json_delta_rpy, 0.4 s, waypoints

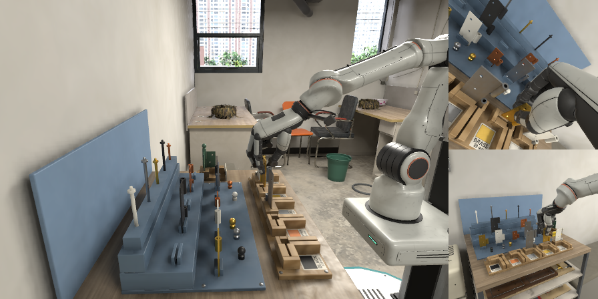R 519 19 65, 10 -18 -98, 100 0 10, 0, tips 21 57 176, 33 75 178, 8 76 177, -15 61 80, -31 59 72. Base. Camera 675 801 359, -3 -96 -29, -100 4 0

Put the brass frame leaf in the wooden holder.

{"arm": {"position": {"x": -0.3, "y": -0.8, "z": -10.3}, "rotation": {"roll": 0.6, "pitch": -0.8, "yaw": -1.7}, "thumb": {"thumb_x": 3.2, "thumb_y": 21.0, "thumb_z": -7.7}, "index": {"index_x": -2.8, "index_y": -11.0, "index_z": -4.3}, "middle": {"middle_x": -0.5, "middle_y": -9.6, "middle_z": -4.7}, "ring": {"ring_x": 0.4, "ring_y": 0.0, "ring_z": 0.4}, "little": {"little_x": 0.9, "little_y": -0.6, "little_z": 0.1}}}
